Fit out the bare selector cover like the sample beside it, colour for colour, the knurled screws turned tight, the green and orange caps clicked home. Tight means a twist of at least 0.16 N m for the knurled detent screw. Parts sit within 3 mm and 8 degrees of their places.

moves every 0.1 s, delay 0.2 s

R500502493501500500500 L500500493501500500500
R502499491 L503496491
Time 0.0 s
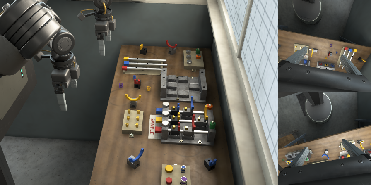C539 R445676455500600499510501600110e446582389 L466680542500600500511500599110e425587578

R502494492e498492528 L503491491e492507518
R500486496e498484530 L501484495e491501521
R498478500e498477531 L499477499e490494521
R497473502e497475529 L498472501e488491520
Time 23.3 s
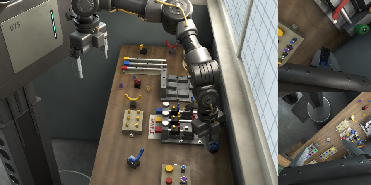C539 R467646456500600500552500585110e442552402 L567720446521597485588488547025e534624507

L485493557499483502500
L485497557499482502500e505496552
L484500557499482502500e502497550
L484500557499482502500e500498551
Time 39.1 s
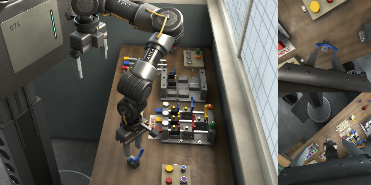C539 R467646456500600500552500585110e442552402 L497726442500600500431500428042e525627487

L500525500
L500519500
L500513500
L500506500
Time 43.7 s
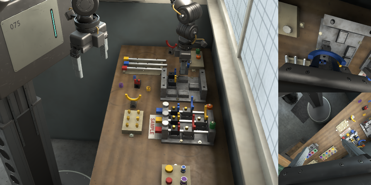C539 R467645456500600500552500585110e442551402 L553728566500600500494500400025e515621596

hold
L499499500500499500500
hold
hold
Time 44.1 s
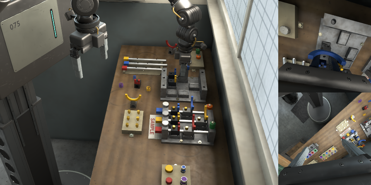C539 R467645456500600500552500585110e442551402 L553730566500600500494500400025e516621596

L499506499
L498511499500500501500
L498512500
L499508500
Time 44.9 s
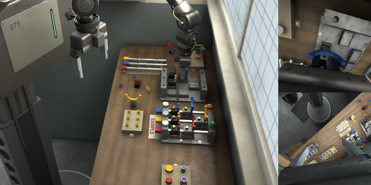C539 R467645456500600500552500585110e442551402 L552734566499600500495500400025e517623594

hold
hold
hold
L499492499
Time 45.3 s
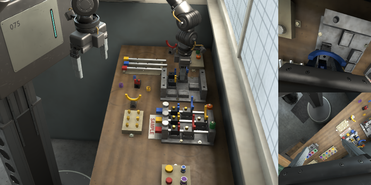C539 R467645456500600500552500585110e442551402 L553734566499600500495500400038e517623594

L499480499
L494467499500506500500
L484460499499515500500
L471465497499526500503
L461481496498535500500
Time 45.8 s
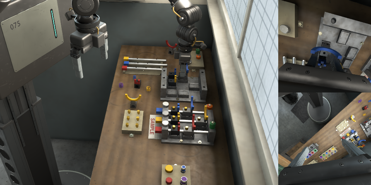C539 R467646456500600500552500585110e442551402 L552729566499600500494500400038e515621597

L454494495498540500505
L453499495498542500500
L454500495498543500500
L453500495497543500500
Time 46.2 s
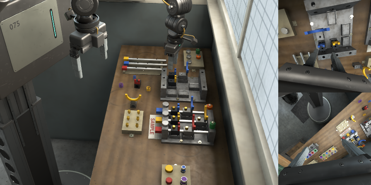C539 R466645456500600500552500585110e442551402 L538718564499600498450498413044e505619606

L453500495497542499504e479505515
L453499495497542498500e480504513
L453504495498542498500e484504510
L455511495498540499500e491502506
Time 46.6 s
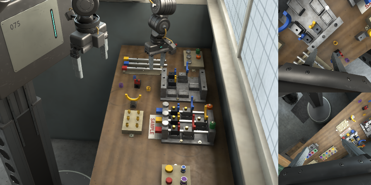C539 R467646456500600500552500585110e442552402 L519718562499600496410497457048e497620613

L464520496498533499500e500502500
L478526498499520500500e509501494
L491524499499509500500
L498513499
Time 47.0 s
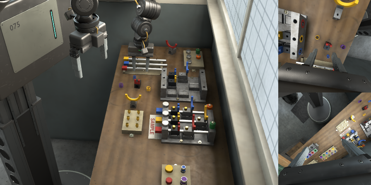C539 R466645456500600500552500585110e442552402 L502722559499600494400500510048e493621615

hold
hold
hold
L501509501500500500494
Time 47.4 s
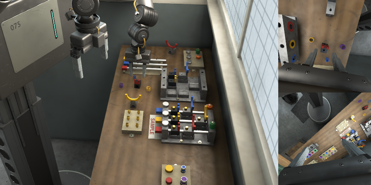C539 R467646456500600500552500585110e442552402 L499729559499600493402500518048e496622613

L502520502
L502526502
L501524501e512509489
L499518500e508509492
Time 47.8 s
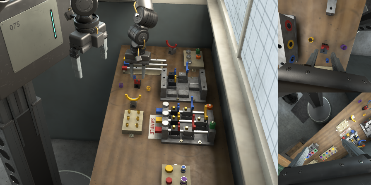C539 R466645456500600500552500585110e442552402 L499731559499600493402500518042e498622612

L499512500e504507495
L499505499e503503497
L499502500500500500460e500502498
L500500499500500500460
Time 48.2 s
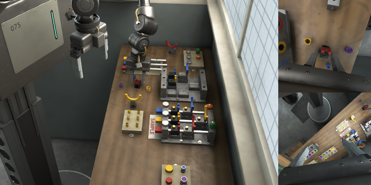C539 R467645456500600500552500585110e441552402 L500740560498600493402500518042e502626609

L500500500501500500463
hold
L500498500
L500488500
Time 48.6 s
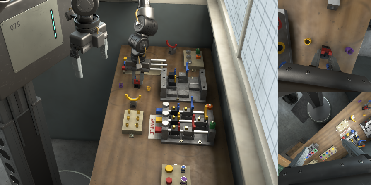C539 R467645456500600500552500585110e442552402 L500741560498600493402500518025e502626608

L500474499
L502460498500497500500
L505452496500493500500
L513453492501482500500
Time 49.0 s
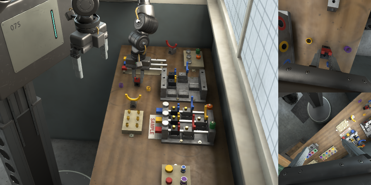C539 R467646456500600500552500585110e442552402 L500738560499600494402500518025e500624610

L522462487502472500500
L529476483502463500500
L532489481501460500500
L533497481501459500500
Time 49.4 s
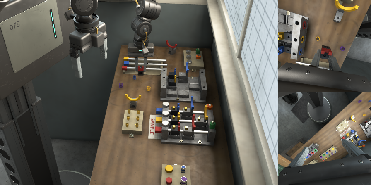C539 R466645456500600500552500585110e442552402 L505719557500600494400500496025e496620614

L531500482501459500500
L531500482501459499500
L531499482501459499500e524501477
L531499481500459498500e522500476
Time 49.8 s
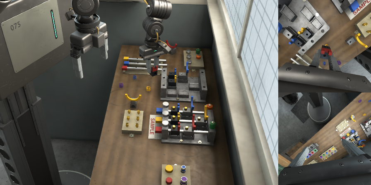C539 R467646456500600500552500585110e442552402 L518716550502600496418500443025e505621606

L531502482500460498500e520501478
L528515483499463498500e518507478
L525527485499467498500e518511475
L516532491499478499500
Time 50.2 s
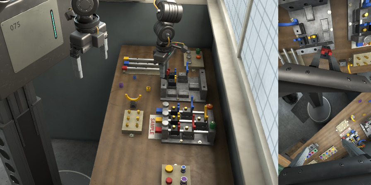C539 R467645456500600500552500585110e442552402 L531716543505600499462501408025e514622597

L508529496500489499500
L501518500
L499507500
hold
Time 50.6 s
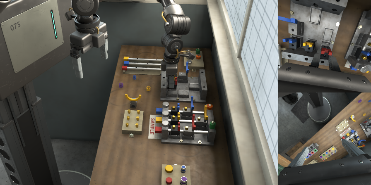C539 R467646456500600500552500585110e442552402 L538728539507600500494500400025e520627589

hold
hold
L499505500499500500500
L499510499499501499500
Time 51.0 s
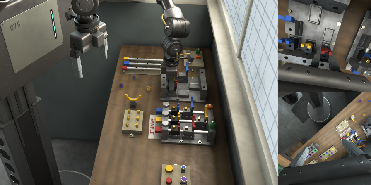C539 R467645456500600500552500585110e442552402 L538730539507600500494501400025e521628589

L498511500
L499508499
hold
hold
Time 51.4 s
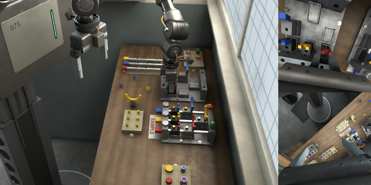C539 R467646456500600500552500585110e442552402 L538733539508600499493500400025e521629589

hold
L499500500500500500512
hold
hold
hold
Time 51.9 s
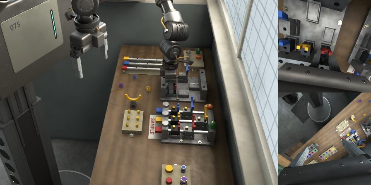C539 R467645456500600500552500585110e442552402 L538734539508600499493500400025e521630588

hold
hold
L500493500
L500480501
L499468508500502501500
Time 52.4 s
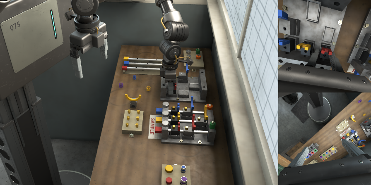C539 R467645456500600500552500585110e442552402 L538734539508600499493500400037e520630588

L496461521502504502500
L493467536503508504500
L492480548503511505500
L492492556503512506500
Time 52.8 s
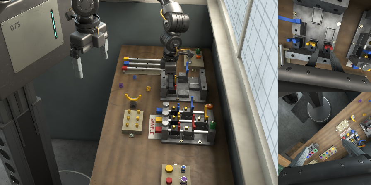C539 R467646456500600500552500585110e442552402 L538725541507600499492500400037e517625594

L494498558503512505500
L497500558504512505500
L499500558504511505500
L502499556503511505500
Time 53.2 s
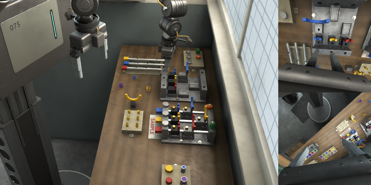C539 R467645456500600500552500585110e442552402 L534718564500600503475503403037e505621606

L504499557502511506500
L507499557502511506497
L510500557502510505500
L513500556502510504500
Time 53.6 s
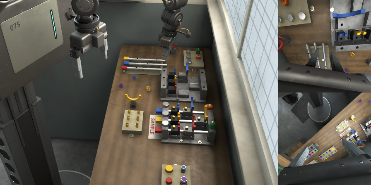C539 R467645456500600500552500585110e442552402 L534718587493600507460504408037e497619613

L514499555502509504500
L515499555502509504500
L515499555502509505500
L513503548502509504500
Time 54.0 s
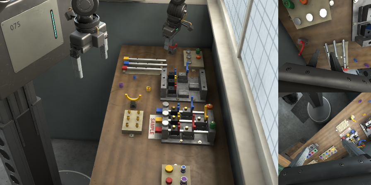C539 R467645456500600500552500585110e442552402 L538718610487599510448502415034e496619614

L510508536501507503500
L507510522501504502500
hold
hold
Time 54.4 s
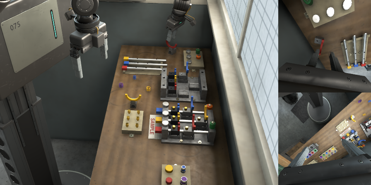C539 R467645456500600500552500585110e442552402 L542718628483598513439500421034e502622609

L499499499
hold
L499501500500500500491
L500512499
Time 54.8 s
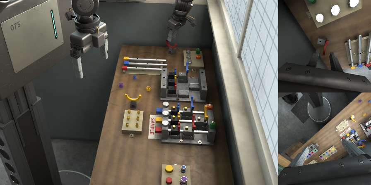C539 R467646456500600500552500585110e442552402 L543721632482597514437500422034e505624607

L500523498501500500500
L500530498
L500529499
L499523500
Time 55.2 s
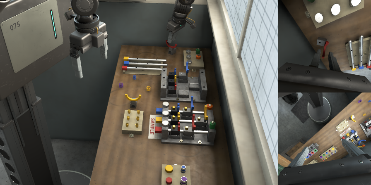C539 R467645456500600500552500585110e442552402 L543725632482597514437500422025e506626605

L499515500
L500507500
L500502500500500499475
hold
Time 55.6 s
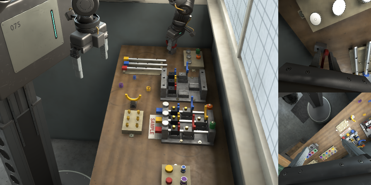C539 R467646456500600500552500585110e442552402 L543734631482597515437500422025e509631602

hold
hold
L500497499
L500486499
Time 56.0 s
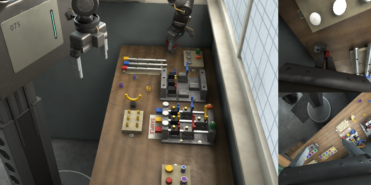C539 R467645456500600500552500585110e442552402 L543736632483597515438501422007e509631602

L500472499
L498458496500498500500
L495451489500494499500
L492454475500488498500
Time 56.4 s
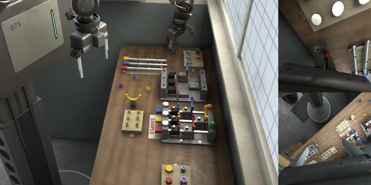C539 R467646456500600500552500585110e442552402 L543730631483597515437501422007e507628604

L489464462499481497500
L486478452499475496500
L485490447499472496500
L485497443499470496500
